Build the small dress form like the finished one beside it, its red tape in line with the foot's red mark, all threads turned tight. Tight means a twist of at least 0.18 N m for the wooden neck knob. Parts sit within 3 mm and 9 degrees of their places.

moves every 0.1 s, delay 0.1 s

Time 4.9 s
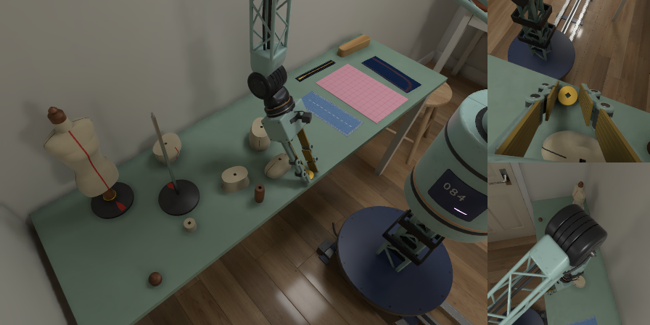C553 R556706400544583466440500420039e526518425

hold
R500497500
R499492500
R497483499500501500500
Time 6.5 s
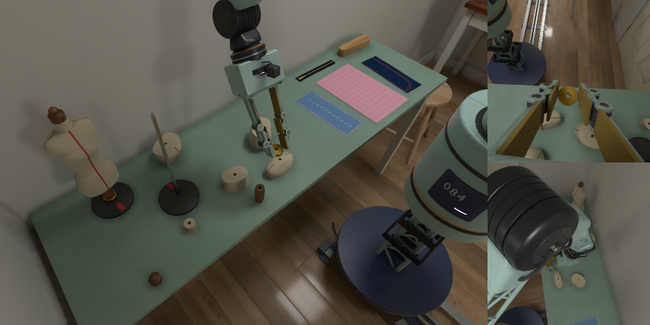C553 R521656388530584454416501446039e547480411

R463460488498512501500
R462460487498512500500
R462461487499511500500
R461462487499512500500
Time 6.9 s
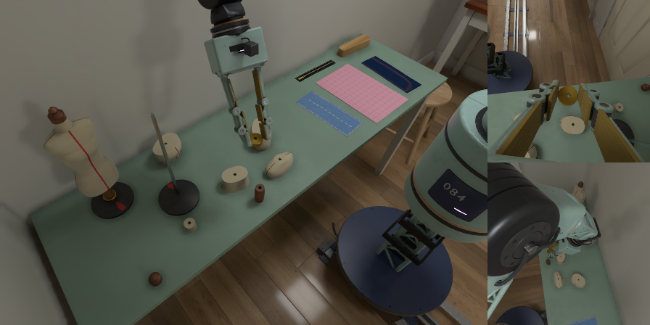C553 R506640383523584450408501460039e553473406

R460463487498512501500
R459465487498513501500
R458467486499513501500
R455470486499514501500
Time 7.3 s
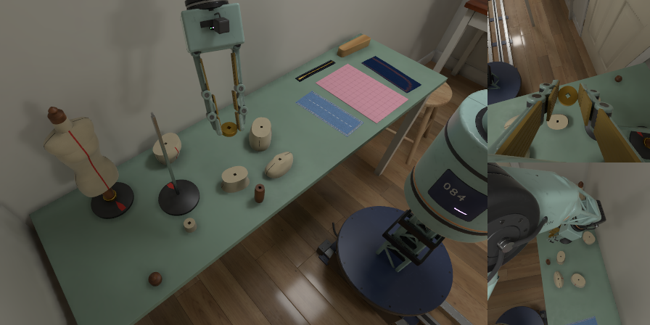C553 R489625377514584447403501477039e556468402

R453473485499515502500
R451477486498515502500
R450479487499515502500
R452481493499513501500
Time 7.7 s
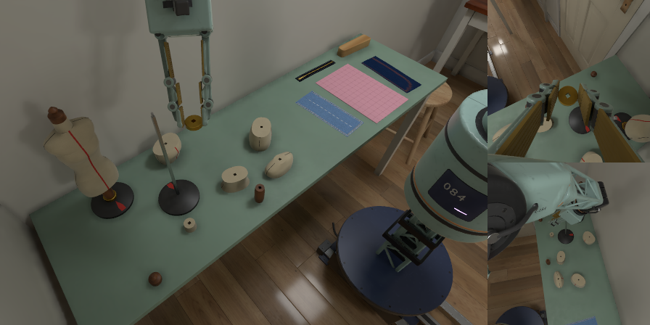C553 R469614371503584445400501497039e556468398

R459483499499510502500
R469487505499507502500
R481491508499504502500
R489495507
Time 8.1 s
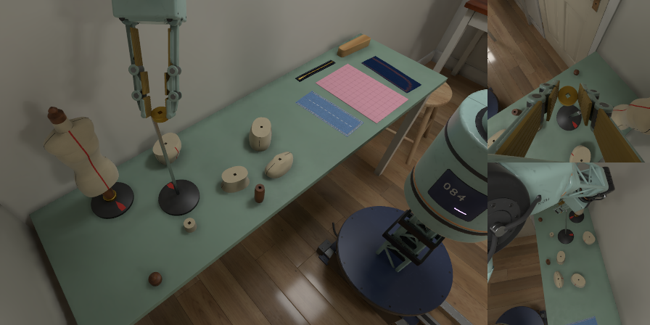C553 R456608372497584445400501507039e553470398

R496498504499501501500
hold
hold
R500500501
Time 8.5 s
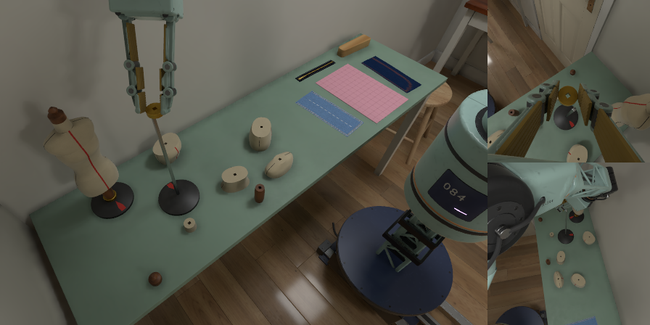C553 R455608373496583444400500507039e553470399

R497501504
R493502508
R490503511
R490504512
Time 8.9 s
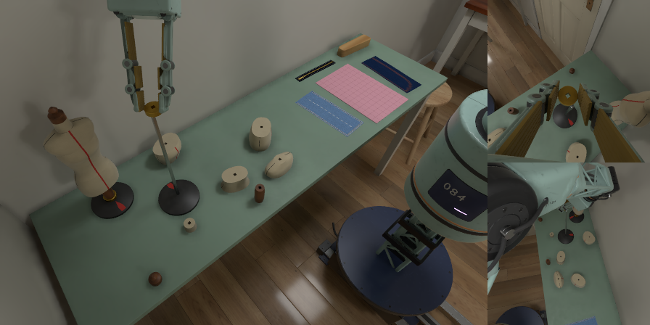C553 R453609376496583445400501507039e551473400

R493504509500501501500
R496506505
R499507501
R500509500
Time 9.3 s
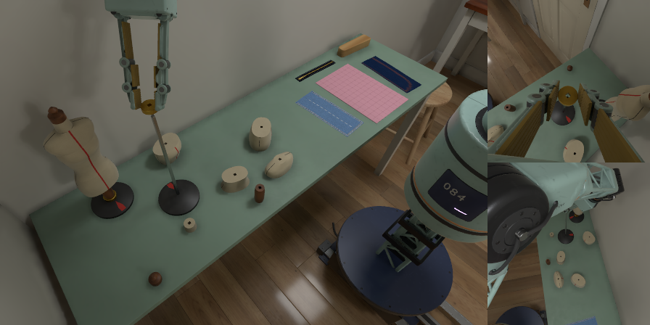C553 R450611378495583444400500508039e550475402

R500508500
R500508500
R500507500
R500506500
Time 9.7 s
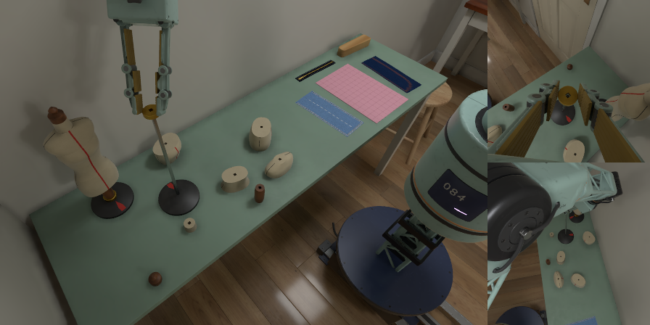C553 R451615378495583444400500508039e548476402

R500504500
R500503500
R500503500
hold
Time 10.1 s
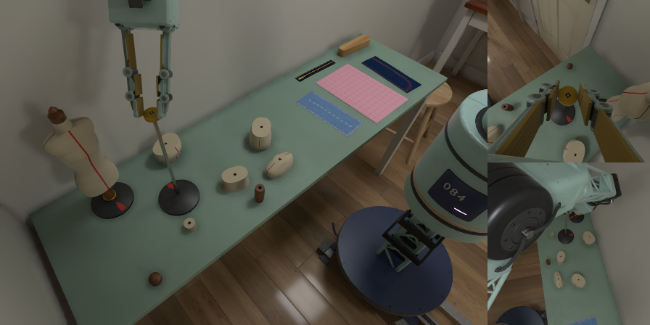C553 R451616378495583445400500508039e548477402

R500501500
hold
hold
R500506500
R500512501
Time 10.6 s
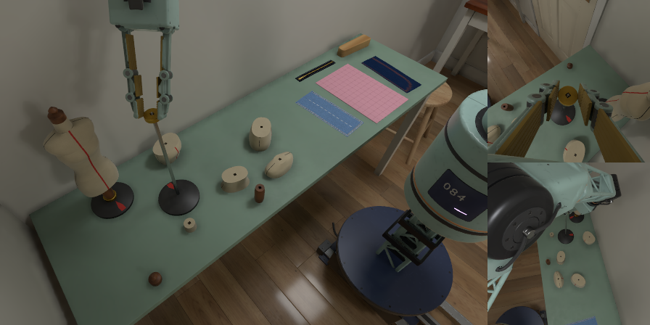C553 R451617378495583445400500508039e547477402

R500521500
R500528500
R500537500
R500544500
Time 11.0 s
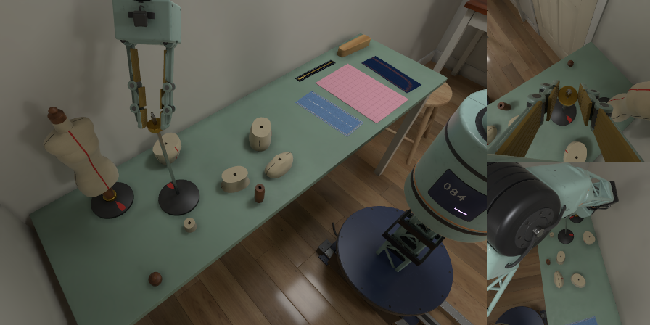C553 R450629378496583444400500508039e542483404

R500550500
R500553500
R500554501
R500555501
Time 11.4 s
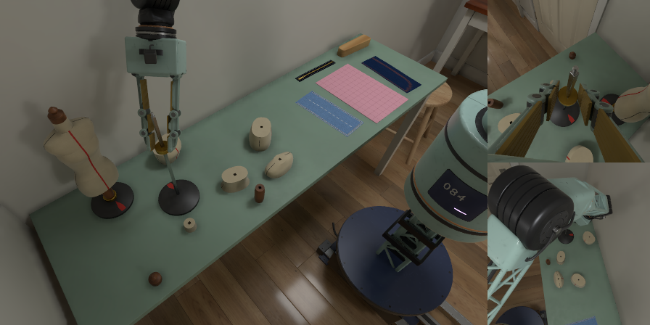C553 R451651378496583444400500507039e533496406

R500555500
R500554500
R500554500
R500553501
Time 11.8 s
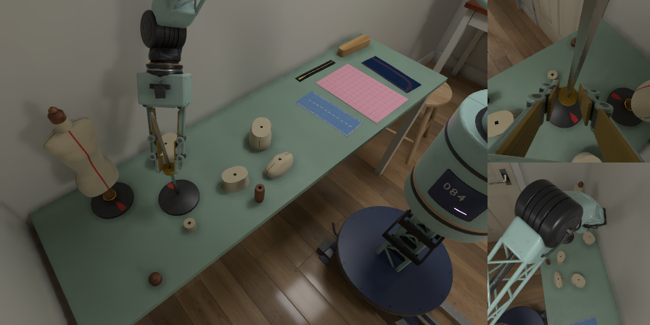C553 R450674378496583444400500507039e524511408

R500551500
R501545500
R501538500
R500531501
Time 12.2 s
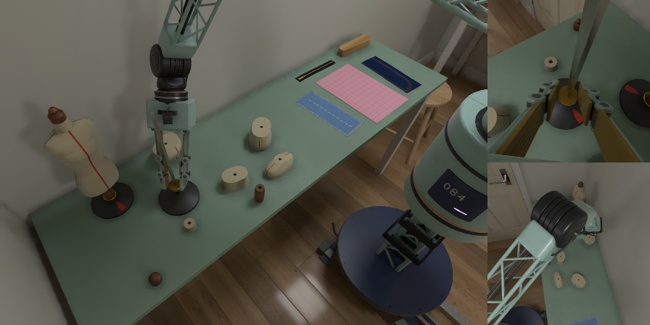C553 R451694378496583444400500508039e518526410

R500521501
R500514500
R500507500
R500504500
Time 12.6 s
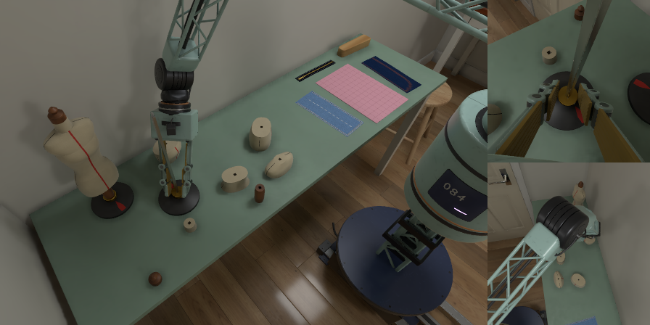C553 R451701378495583444400500508039e516531410

hold
R500502500500500500518
hold
hold
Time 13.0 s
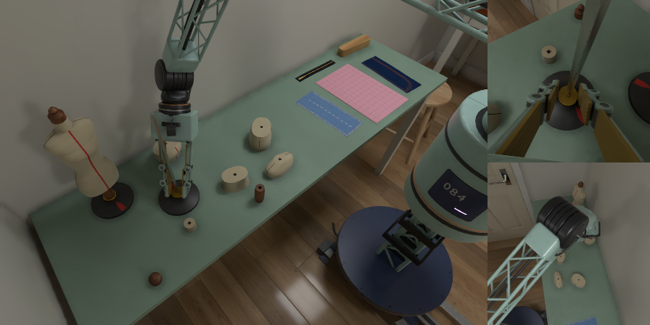C553 R451701379496583444400500508051e516531410

hold
R500499500
hold
hold
R501496506
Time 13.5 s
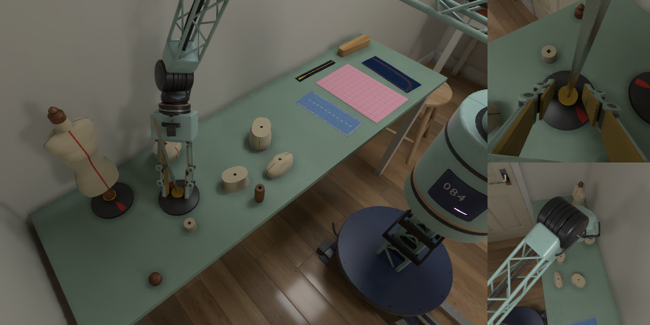C553 R451701378495583444400500508057e516531410

R502491514
R504484523
R508481528500499500500
R520477529500497500500
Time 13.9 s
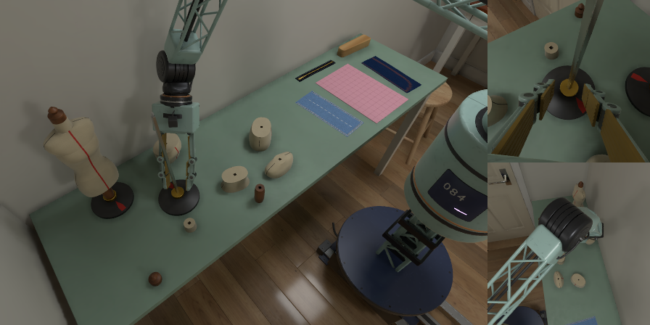C553 R452696387495583445400499508057e519527416

R533476526500495499500
R544481517500494499500
R549485509500494499500
R552489502500493498500
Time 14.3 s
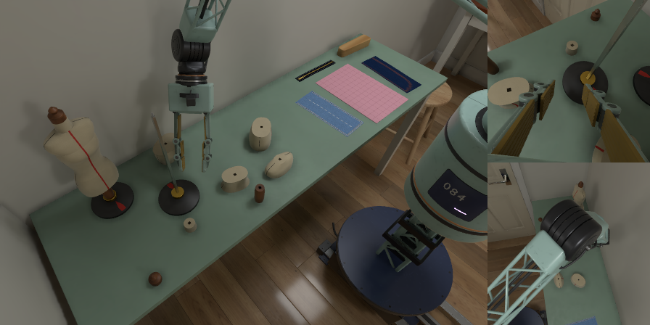C553 R469687395498583444400498501057e527515422

R554491498500493498500
R554493495500492498500
R554494495500492498500
R553496494500493497500
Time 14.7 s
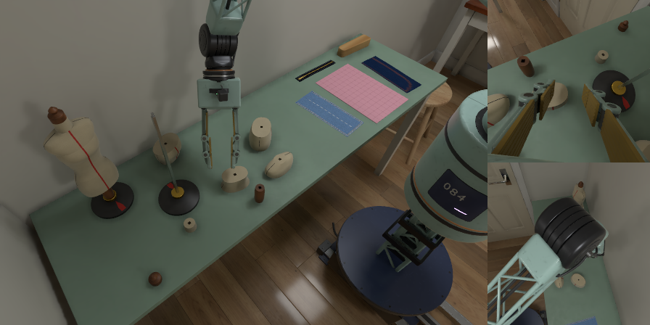C553 R491684394502583444400497493057e533505424

R553498492500493497500
R547501490500493497500
R537506489500494498500
R523510489
